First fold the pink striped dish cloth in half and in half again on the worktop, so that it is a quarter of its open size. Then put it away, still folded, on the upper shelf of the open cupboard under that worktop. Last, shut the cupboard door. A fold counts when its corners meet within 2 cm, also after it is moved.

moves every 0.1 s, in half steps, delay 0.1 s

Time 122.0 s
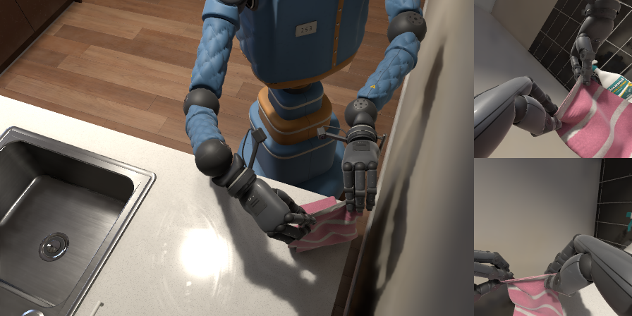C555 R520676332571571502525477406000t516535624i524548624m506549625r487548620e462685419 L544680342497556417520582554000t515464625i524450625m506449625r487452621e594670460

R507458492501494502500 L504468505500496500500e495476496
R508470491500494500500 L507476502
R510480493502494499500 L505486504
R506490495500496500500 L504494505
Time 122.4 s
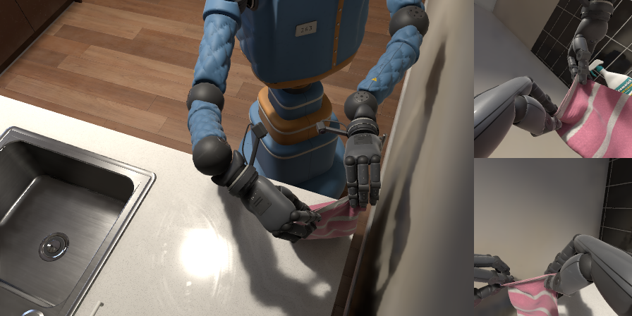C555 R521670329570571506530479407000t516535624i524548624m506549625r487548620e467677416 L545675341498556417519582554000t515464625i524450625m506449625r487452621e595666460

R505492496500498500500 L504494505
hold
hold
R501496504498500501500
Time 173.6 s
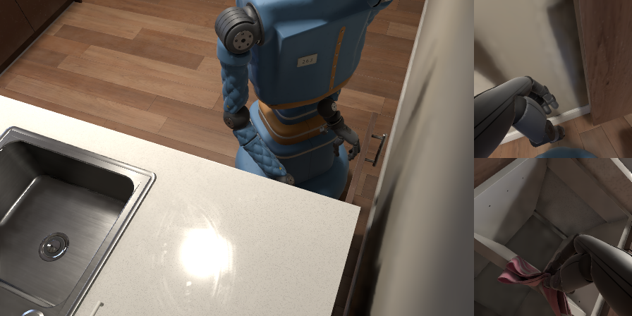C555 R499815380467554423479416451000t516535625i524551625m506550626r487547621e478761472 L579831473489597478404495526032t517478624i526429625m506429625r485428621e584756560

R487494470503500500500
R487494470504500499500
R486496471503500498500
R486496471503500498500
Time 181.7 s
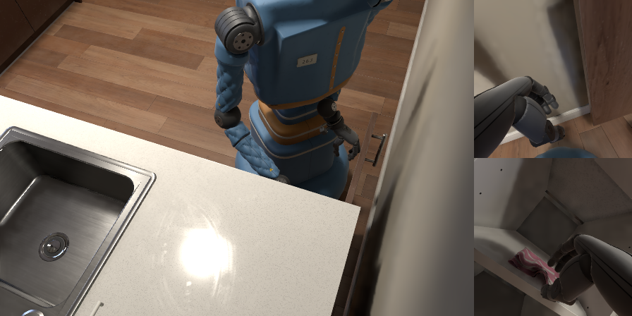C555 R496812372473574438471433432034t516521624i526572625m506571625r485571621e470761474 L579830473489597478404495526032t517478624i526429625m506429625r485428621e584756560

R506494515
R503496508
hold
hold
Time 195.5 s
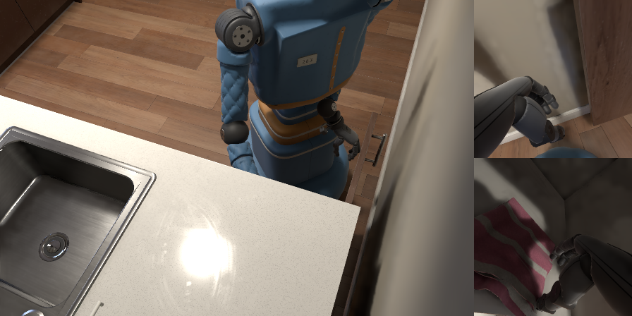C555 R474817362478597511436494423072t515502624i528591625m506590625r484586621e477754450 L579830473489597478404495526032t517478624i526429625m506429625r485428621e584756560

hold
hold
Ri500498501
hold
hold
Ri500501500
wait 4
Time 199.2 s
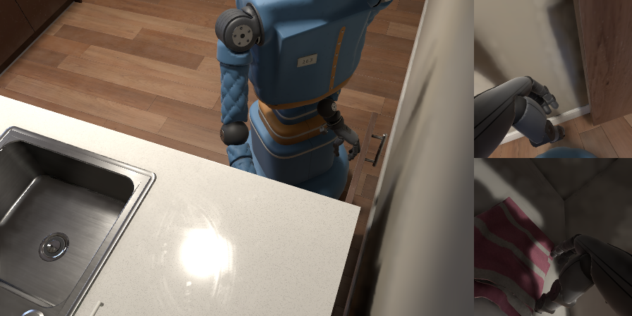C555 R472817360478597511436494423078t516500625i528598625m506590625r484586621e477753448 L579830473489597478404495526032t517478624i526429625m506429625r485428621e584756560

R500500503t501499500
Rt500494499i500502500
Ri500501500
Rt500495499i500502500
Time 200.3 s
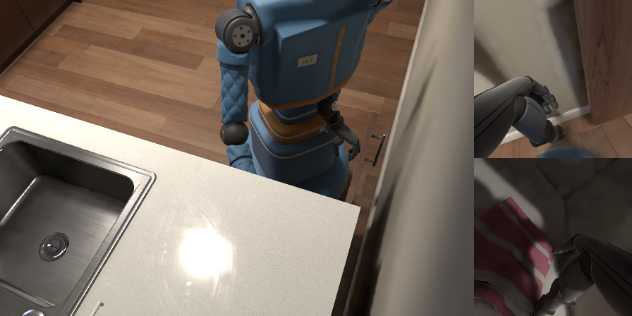C555 R472818360478597511436494423089t515494624i529607623m506590625r484586621e477753448 L579830473489597478404495526032t517478624i526429625m506429625r485428621e584756560

R501488502
R498484501
R498484501
R500484500
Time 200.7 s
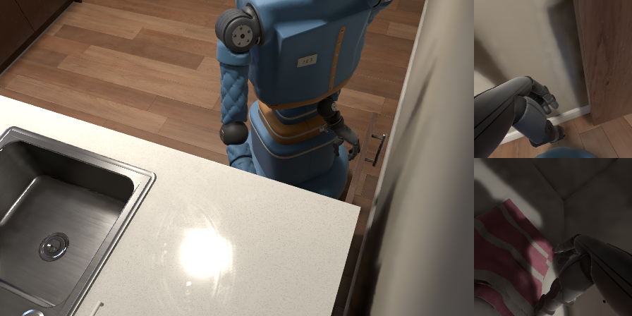C555 R472816360478597511436494423089t516494624i529609622m506590625r484586621e476753448 L579830473489597478404495526032t517478624i526429625m506429625r485428621e584756560

R501488502
hold
hold
hold
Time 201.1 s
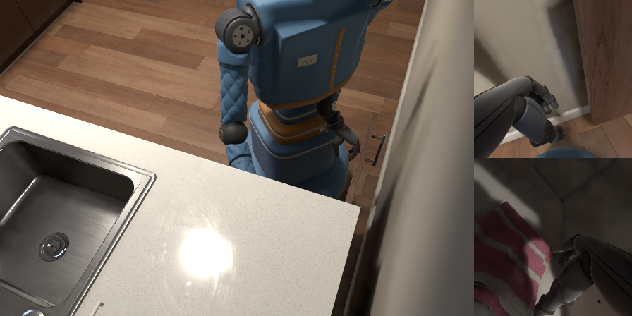C555 R472814360478597511436494423089t516494624i529609622m506590625r484586621e476754449 L579830473489597478404495526032t517478624i526429625m506429625r485428621e584756560

Rt500499499i500501500m500501500r500504500
Rt500500499
Rt500502500
Rt501507501i500502499r500502500
Rt501508501
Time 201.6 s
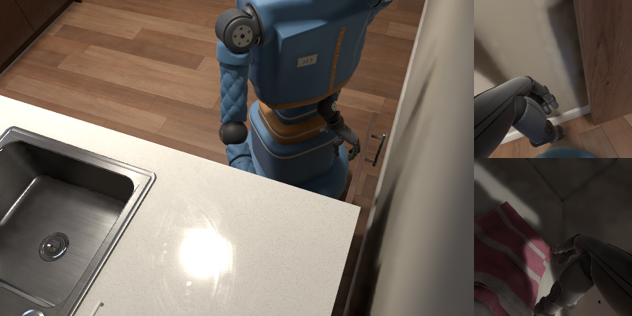C555 R472814360478597511436494423088t516495623i529608623m506591625r484590621e476754449 L579830473489597478404495526032t517478624i526429625m506429625r485428621e584756560

Rt501507501
Rt501506500r500501500
Rt501505500i500502499
Rt501505500
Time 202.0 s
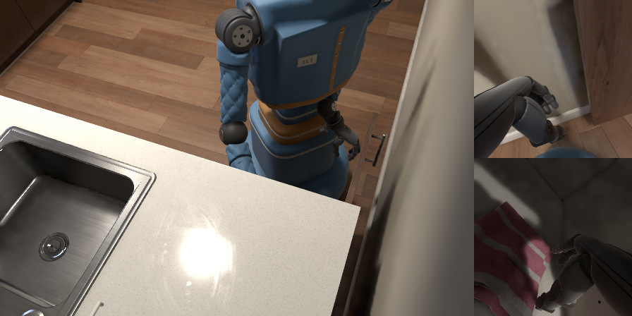C555 R472814360478597511436494423078t517505624i529607623m506591625r483591621e476754449 L579830473489597478404495526032t517478624i526429625m506429625r485428621e584756560

Rt501504500
Rt501504500i500502499
hold
Rt499498499i500496501m500497500r500496500
Ri499492501m500496500
R502496503500502500500i499490500m500496500r500496500
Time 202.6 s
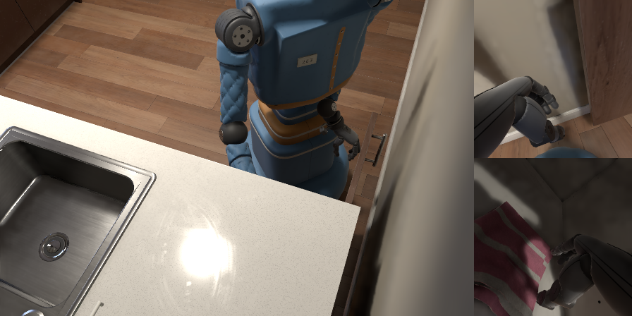C555 R472814360478597511436494423070t517508624i528598626m506589625r484588621e476754449 L579830473489597478404495526032t517478624i526429625m506429625r485428621e584756560

R502498503i499493499
R501498504500502500500
R501498504500502500500i500495499
R502498506500502500500t500505500i500502500m500499500
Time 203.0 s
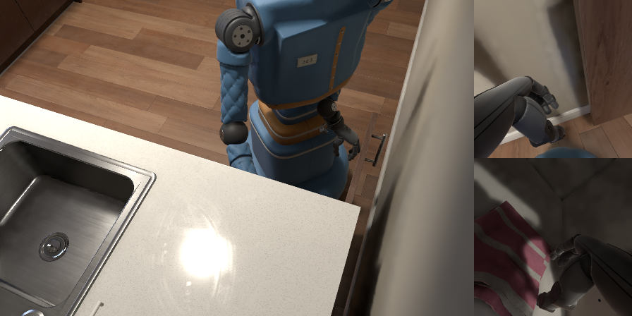C555 R473815361478597512435494424066t517506623i527590625m506587625r484587621e476754449 L579830473489597478404495526032t517478624i526429625m506429625r485428621e584756560

R504498505500502500500t500501500i500499500m500499500
R504498505500502500500t500501500
R502498503500502500500t500498501i500496500m500501500
R501498504500502500500t500498500m500501500
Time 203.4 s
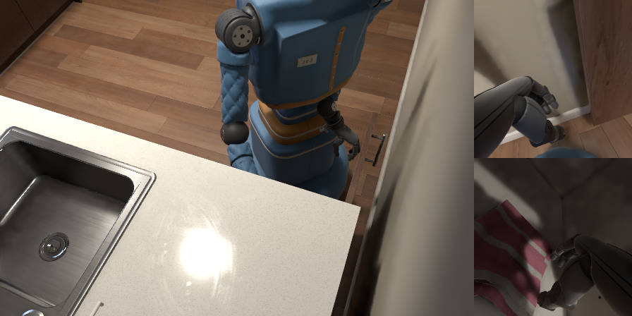C555 R473815362478597512434494425063t517508623i527589625m506586625r484587621e477754449 L579830473489597478404495526032t517478624i526429625m506429625r485428621e584756560

R501498504500502500500
hold
hold
hold
R501504502
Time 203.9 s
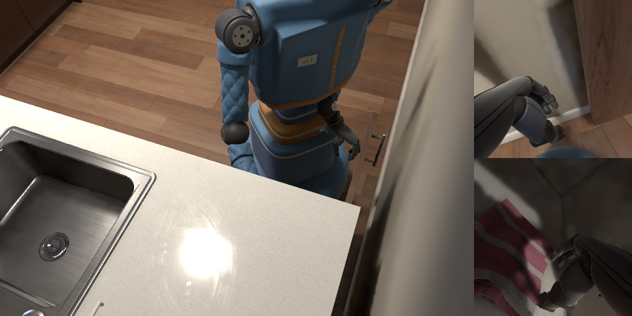C555 R473815362478597512433494426064t517507623i527587625m506587625r484587621e477754449 L579830473489597478404495526032t517478624i526429625m506429625r485428621e584756560

R500510503
R500510503
R500506500
hold
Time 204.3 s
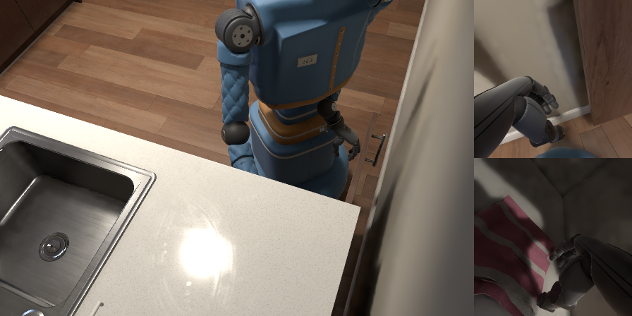C555 R473817362478597512433495426064t517506623i527587625m506587625r484587621e478754449 L579830473489597478404495526032t517478624i526429625m506429625r485428621e584756560

R500500503
Rt501501501
hold
Rt500494500
Rt501501502
Rt501501501
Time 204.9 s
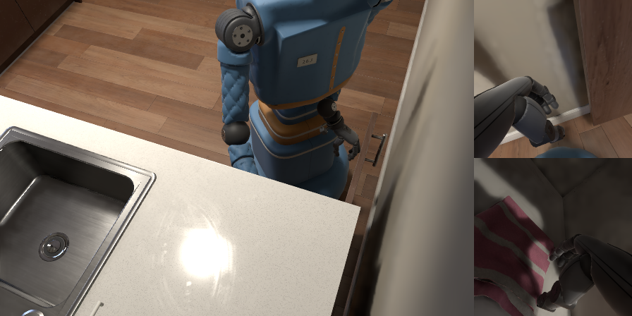C555 R473817362479597512433495426066t516505624i527587625m506587625r484587621e478753448 L579831473489597478404495526032t517478624i526429625m506429625r485428621e584756560

Rt501501501
Rt501499501
Rt501498501
Rt500494500
Rt499488498
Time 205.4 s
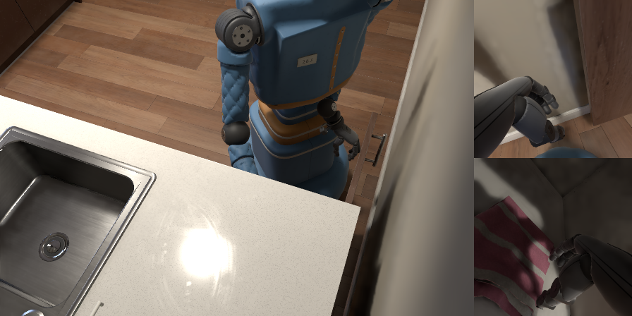C555 R473817362479597513433495426066t516505626i527587625m506587625r484587621e478753448 L579831473489597478404495526032t517478624i526429625m506429625r485428621e584756560

Rt499488497
Rt500493498
Rt500495499
Rt500498500
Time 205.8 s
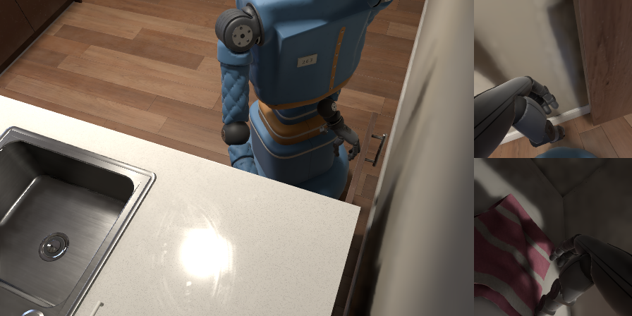C555 R473818362479597512433495426077t514494623i527587625m506587625r484587621e478754448 L579830473489597478404495526032t517478624i526429625m506429625r485428621e584756560

hold
hold
R500498500500498500500
R496498495500494500500
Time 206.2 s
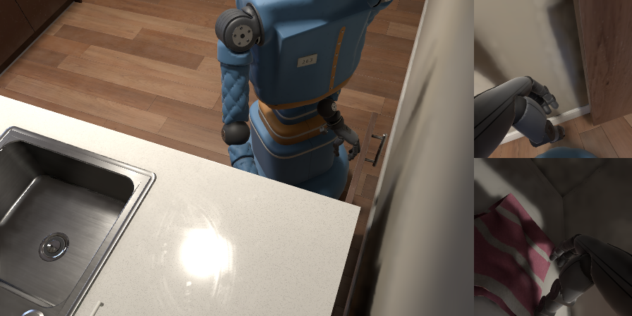C555 R473818362478597512433494426079t514491623i527587625m506587625r484587621e478754448 L579830473489597478404495526032t517478624i526429625m506429625r485428621e584756560

R494498492500492500500
R494500492500492500500
R496498491500492500500
R496498491500490500500
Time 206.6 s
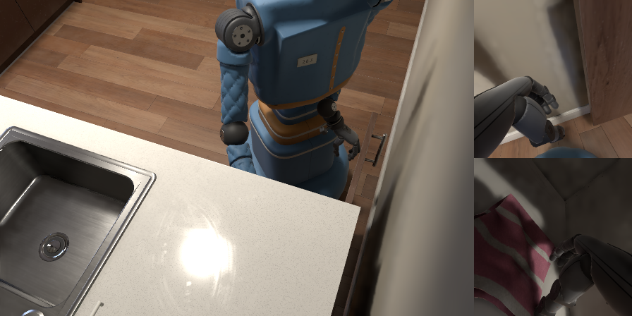C555 R472818360477597511438494422079t514491623i527586625m506587625r484587621e476753448 L579830473489597478404495526032t517478624i526429625m506429625r485428621e584756560

R496498491500490500500
R495498494500494500500
hold
R500498500500498500500
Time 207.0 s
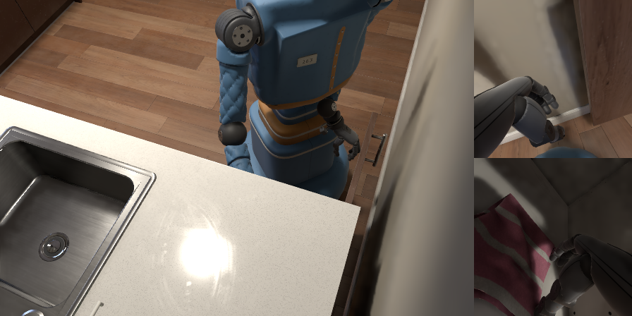C555 R471818358477597510442494419079t514491623i527586625m506587625r484587621e475753447 L579830473489597478404495526032t517478624i526429625m506429625r485428621e584756560

hold
hold
R500496500
R500492500
R500486500
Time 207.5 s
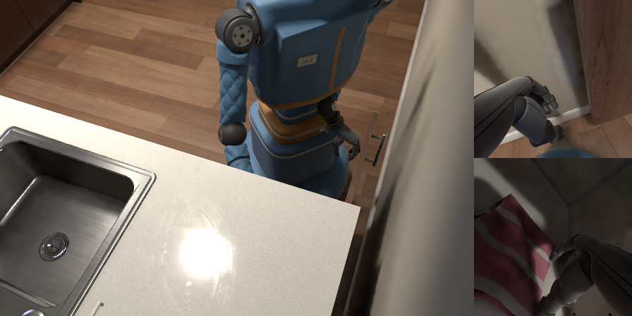C555 R471818358477597510443494418079t514491623i527587625m506587625r484587621e475753447 L579830473489597478404495526032t517478624i526429625m506429625r485428621e584756560

R501480502
R501474502
R500472503
R498470501
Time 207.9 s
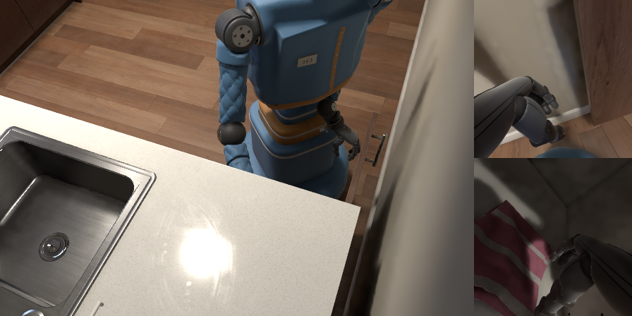C555 R472813358477597510442495418079t514491623i527587625m506587625r484587621e474753448 L579830473489597478404495526032t517478624i526429625m506429625r485428621e584756561

R498470501
R501480502
hold
hold
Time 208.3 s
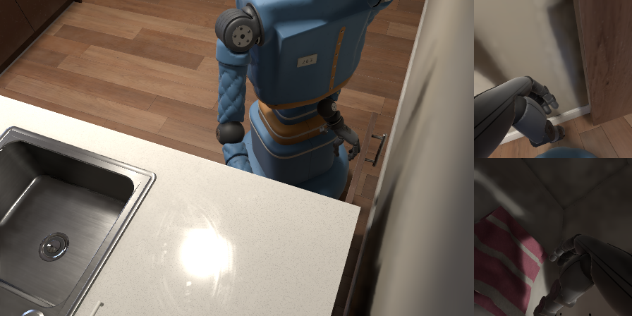C555 R471810358477597510442494418079t514491623i527587625m506587625r484587621e473753448 L579830473489597478404495526032t517478624i526429625m506429625r485428621e584756561

hold
R504492505496498501500t503507501i500496500m500494500r501494500
R507490510490498503500t503513501i499490500m500489500r501489500
R510486517482496509500t502512500i499490500m500488500r501488500
R515482524476492511500t500510500i499489500m500488500r501488500e481516544
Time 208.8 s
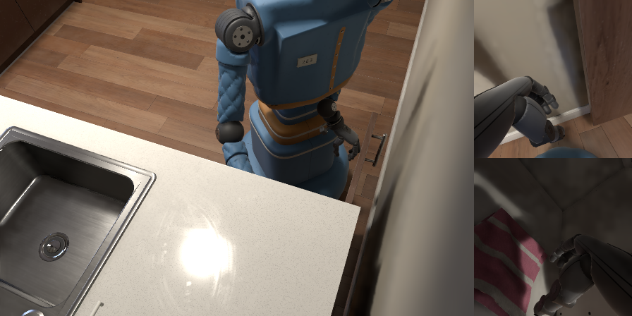C555 R472809359475597504444489418062t517501624i527580625m506579625r485579621e472755453 L579830473489597478404495526032t517478624i526429625m506429625r485428621e584756560

R518480527471490512500t500510500i499494500m500495500r500495500
R520478527470490513500t500511500i499493500m500495500r500495500
R522478529468490514500t500510500m500497500
R520478527468490514500t500511500
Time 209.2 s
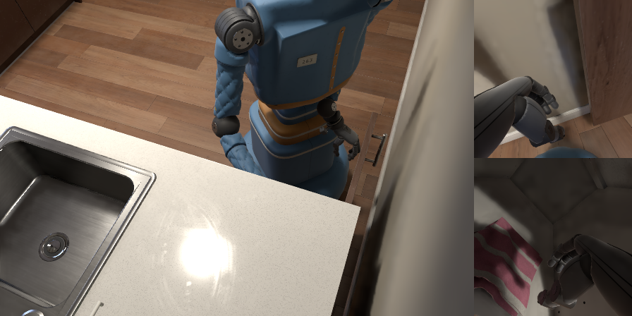C555 R476804363467592482452466419041t517514624i526571625m506570625r485570621e468758464 L579830473489597478404495526032t517478624i526429625m506429625r485428621e584756560

R519480528470490513500t500502499i500497499
R520480527470490513500t500505499i500496499m500498499
R518484527468490514500t500505500i500500499m500499500
R514486522467490512500t500504500i500499500m500499500
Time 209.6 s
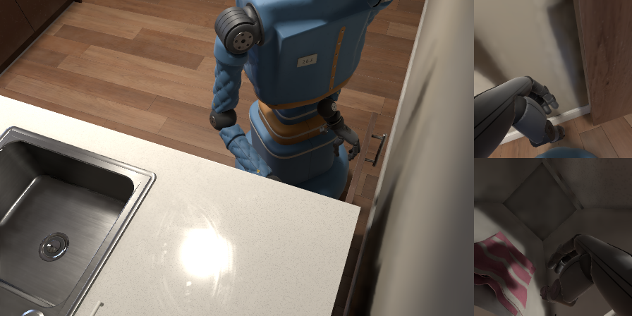C555 R480801368461583461461447425032t517520623i525567624m506568625r485569621e466759471 L579830473489597478404495526032t517478624i526429625m506429625r485428621e584756560

R506494518468490514500t500506499i500498500m500499500
R501500512468490514500t500501500i500501501m500501500
R496508508470490513500t500501500
R495508504470488513500
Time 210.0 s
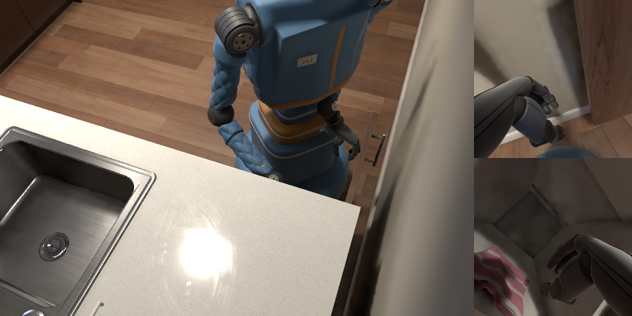C555 R481799371457564437474424440026t517525623i525567625m506568625r485569621e464759475 L579830473489597478404495526032t517478624i526429625m506429625r485428621e584756560

R495508504468488514500i500501500
R494510505467490512500
R492510503468490511500
R492510503470490513500
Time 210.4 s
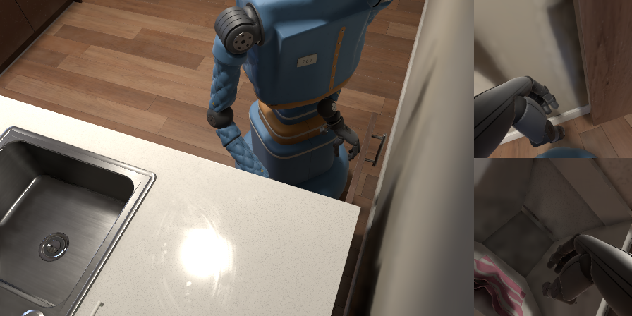C555 R480801371457546422486411456027t517525623i525568625m506569625r485569621e464759472 L579830473489597478404495526032t517478624i526429625m506429625r485428621e584756560

R492510503471492512500
R495508504473492510500
R497504502479492508500
R497502502486496505500
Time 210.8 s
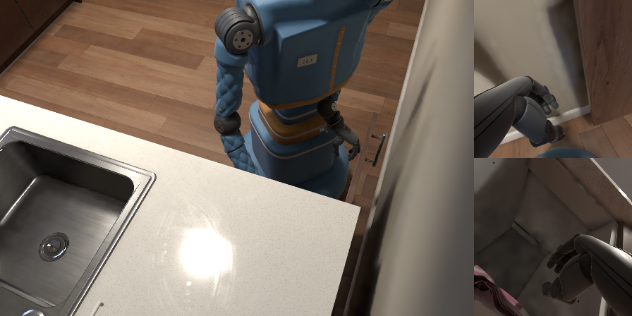C555 R479803371460523411496403476027t517525623i525568625m506569625r485569621e472759464 L579830473489597478404495526032t517478624i526429625m506429625r485428621e584756560

hold
hold
R498496501500500500500
hold
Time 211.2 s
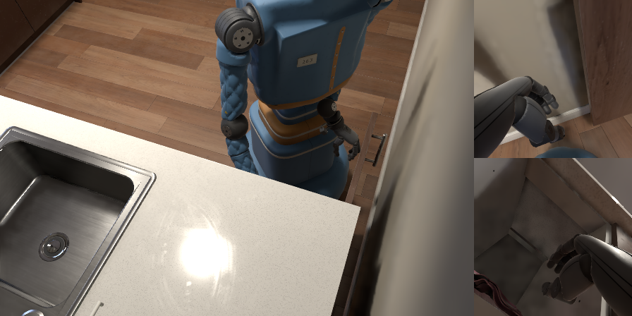C555 R479803371461517409499402482027t517525623i525568625m506569625r485569621e476758460 L579830473489597478404495526032t517478624i526429625m506429625r485428621e584756560

Rt500497500i500503500m500503500r500503500 Lt500496500i500503500m500503500r500503500
R502496506t500491500i501509500m500508500r499508500 L503496500497506502500t500494500i499505500m500505500r500505500
R504498515500498500500t500486500i501514500m500513500r499512500 L503496498494512505500t500494500i499505500m500505500e530504507
R504498525500496500500t500483500i502516500m500516500r499516500 L506496495490518507500t500495500i499506500m500505500r500505500
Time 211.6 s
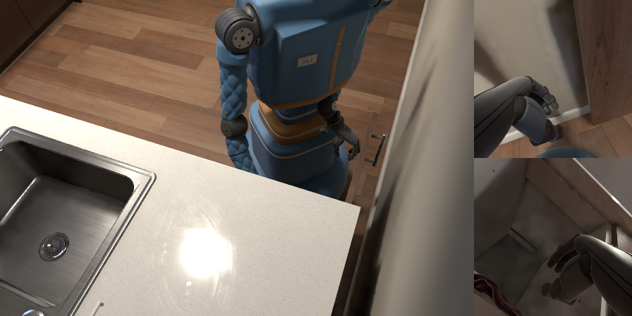C555 R479803371461517409499402482033t517522623i526572625m506572625r485572621e476758460 L579830473488597477404495528027t517475624i525431625m506431625r485431621e585756561

R505498534500494500500t500482500i502517500m500517500r499516500 L510496490489526508500t500495500i499506500m500505500r500505500
R508498544500492500500t500482500i502516500m500518500r499516500 L510494490486532511500t500495500i499506500m500505500r500505500
R511498554500490500500t500485500i501514500m500518500r499515500 L512494489484532512500t500495500i499506500m500506500r500505500
R512498559500490500500t500487498i501510499m500514499r499513500 L512494489485532514500t500495500i500505500m500506500r500505500e576496505
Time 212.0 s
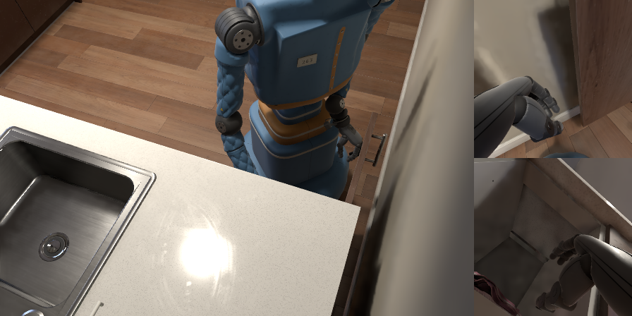C555 R480803379466517407500402482082t517497624i528596625m506596625r483594621e468760469 L581830471476593472413492548012t517468624i525439625m506438625r486438621e600756565

R513500560500490500500t500492498i501508498 L510496487487532512500t500498499i500502499m500501499r500505500e579496498
R511500562499488498500m500503500r499506500 L510496487486534511500t501494498i500504499m500502499e577494492
R507500560499488498500 L510496487484534512500t500499500i500502500m500501500e576492491
R500498557500490500500 L512494489484532512500t500496499i500503499m500503500e574490485
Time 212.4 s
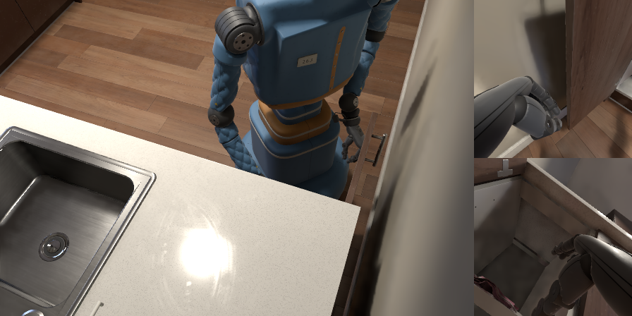C555 R483804391473518405501402481096t517488622i529604624m506607624r482605621e464760476 L582829468462588471426491567004t517463623i524443624m506442624r487443621e612755564

R494500555500490500500 L510496487486532511500t500493498i500504498m500503499e569490478
R481500552498492501500 L512498486486532511500t501491497i500505498m500503499
R472500546497494500500 L515500484485530506500t501494498i500503499
R462498543499494498500 L522504483480522497500t501499500i500501500m500500501
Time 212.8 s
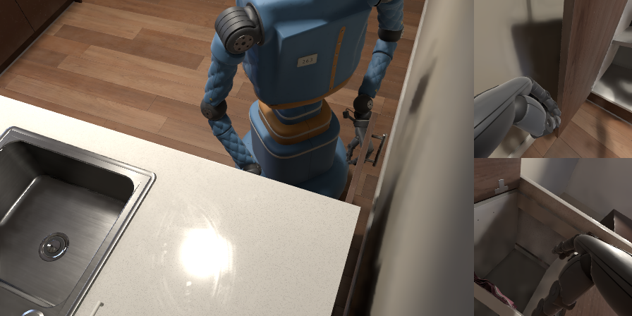C555 R482804403480518404502402481096t517487622i529605624m506607625r482607621e457758483 L584828465448581472445494583000t517458622i524447623m506445624r487443621e627753560

R453498540500494500500 L528510481479516488500t500505502i500497501m500498501
R450498540500494500500 L532514479476510481500
R452498539500494500500 L536518475474508475500
R450498540500496500500 L539522478475506474500
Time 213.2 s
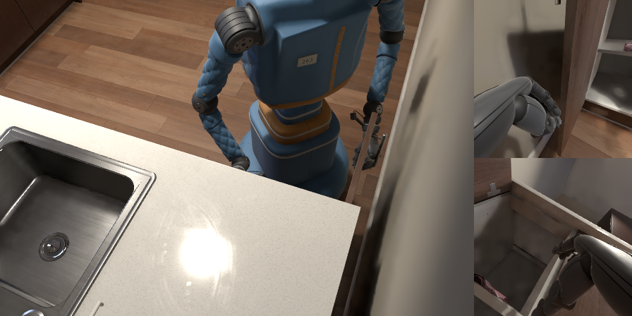C555 R471804412485518403503402482096t517487622i529605624m506607625r482607621e448754488 L591831459451580465458515590001t517462623i524444624m506444624r487444621e619756560

R449498538500496500500 L538522477475504474500
R450498537499496498500 L522518469479506478500
R452500539499496498500 L505510454484506485500
R453498538498496501500 L496500431488508491500
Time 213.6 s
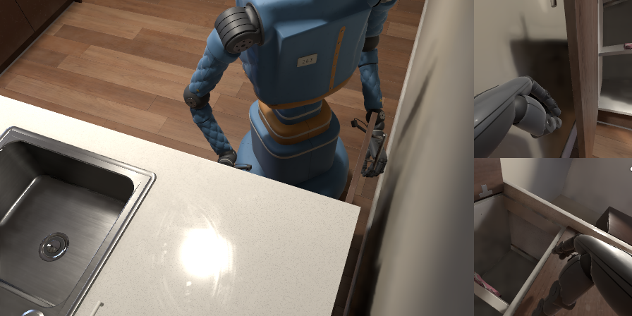C555 R462805420488518402503402482096t517487622i529605624m506607625r482607621e443751491 L597836454463581454466534588002t517462623i524444624m506444624r487444621e602759556

R455498534500496500500 L484494419492510496500
R463498530500496500500 L479492418493508498500
R471498524 L479492426494508499500
R480498517500498500500 L482492443497506500500
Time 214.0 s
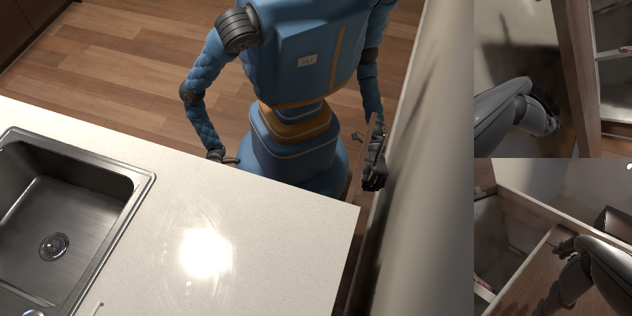C555 R452805427491518402503402482096t517487622i529605624m506607625r482607621e439749493 L595835437463579451473542587002t517462623i524444624m506444624r487444621e600762541

R487498510 L491494464499504498500
R494496505 L495496484
R498496504 L499496496
hold
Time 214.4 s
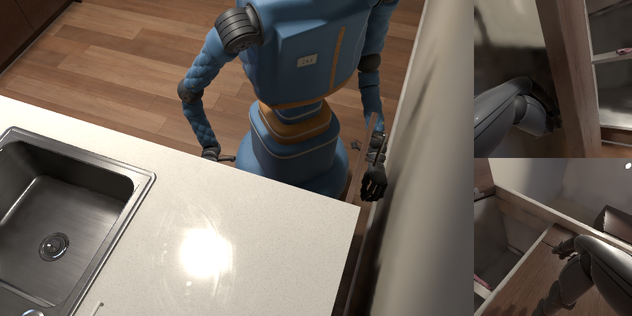C555 R449805429492518402504402482096t517487622i529605624m506607625r482607621e438748494 L592835428462578451477544587002t517462623i524444624m506444624r487444621e601763533

R501498502
hold
hold
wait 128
L488496501500502503500
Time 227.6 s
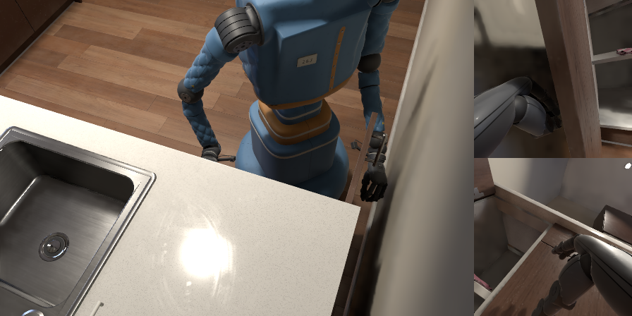C555 R449805429492518402503402482096t517487622i529605624m506607625r482607621e439748494 L592835428462578451477543587002t517462623i524444624m506444624r487444621e601763533

L475492504502506506500e496500501
L454488505504508509500e501500504
L438486507504512512500
L428484507505514514500
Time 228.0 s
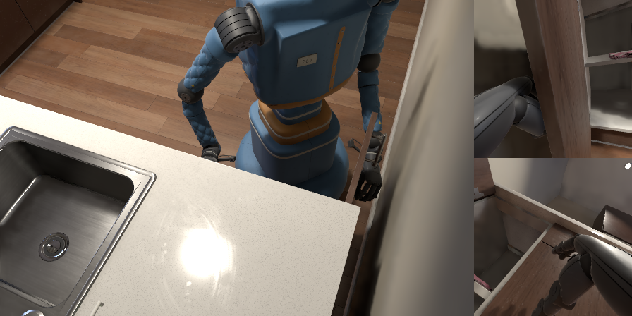C555 R449805429492518402503402482096t517487622i529605624m506607625r482607621e439748494 L584833429456577454479540589002t516462623i524444624m506444624r487444621e600763533

L422480506506514515500
L420478503506514515500
L422474496505514514500
L426470491502512513500
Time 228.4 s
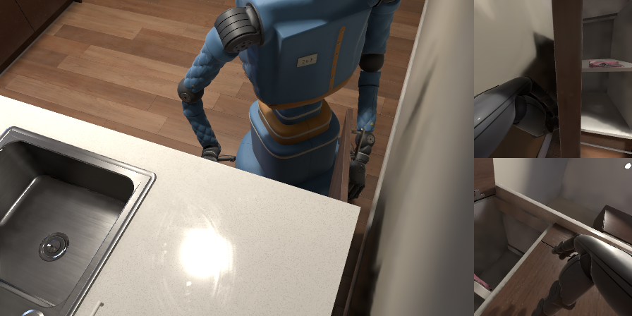C555 R449805429492518402503402482096t517487622i529605624m506607625r482607621e439748494 L565828429442573464485534593002t517462623i524444624m506444624r487444621e605763532

L426466485502512513500
L427462480503512510500
L432460476502512509500
L436458475500510507500
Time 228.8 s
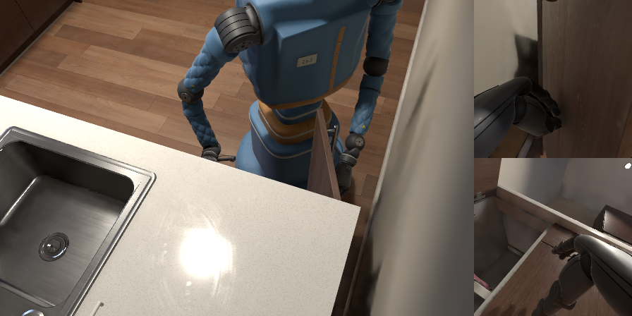C555 R449805429492518402503402482096t517487622i529605624m506607625r482607621e439748494 L548821425433569471491531595002t517462624i524444624m506444624r487444621e608762524

L438454471498510507500
L439452468496510505500
L442450466495508504500
L447444462494506502500
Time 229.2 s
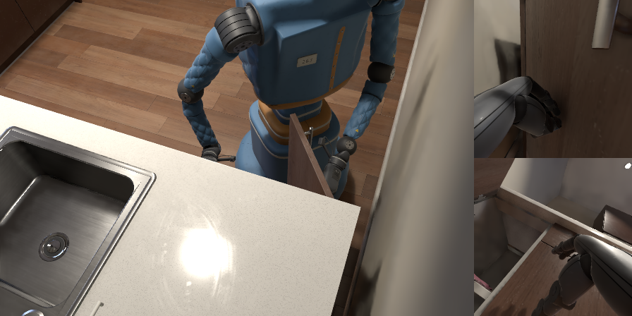C555 R449805429492518402503402482096t517487622i529605624m506607625r482607621e439748494 L536813420429566474496532595001t517462623i524444624m506444624r487444621e609760515

L451442462493506500500
L454440459493506500500
L456440458492506499500e496474435
L460438457489504498500i500499501e496472438
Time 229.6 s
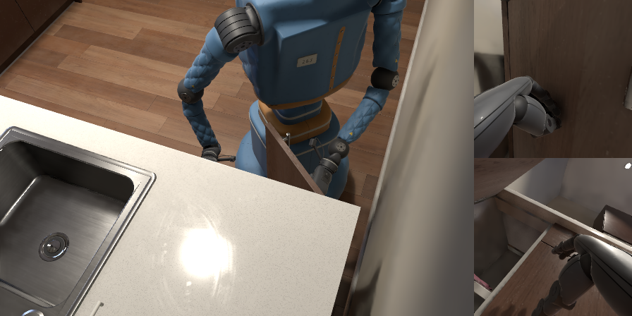C555 R449805429492518402503402482096t517487622i529605624m506607625r482607621e439748494 L526800411428564474499537593001t517462624i524445624m506444624r487444621e608756502

L464434459489504498500e494470442
L469432458488502497500e494466442
L472432459486502495500e494464445
L474432459485502494500i500499500e490466450
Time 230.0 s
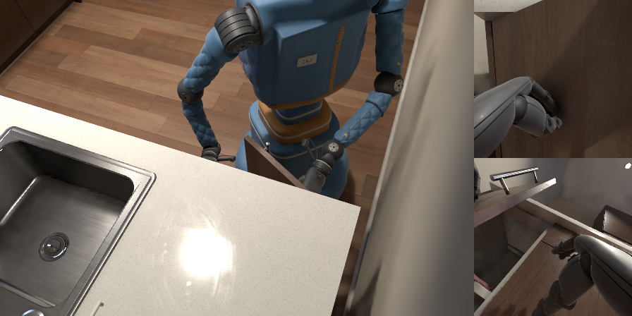C555 R449805429492518402503402482096t517487622i529605624m506607625r482607621e439748494 L517785400429563469503546589001t517463624i524445625m506444624r487444621e607748486

L477432460484500495500e488468457
L482436463485498496500e488472464
L488440467486498495500i500498500
L490442470485498494500i500499500
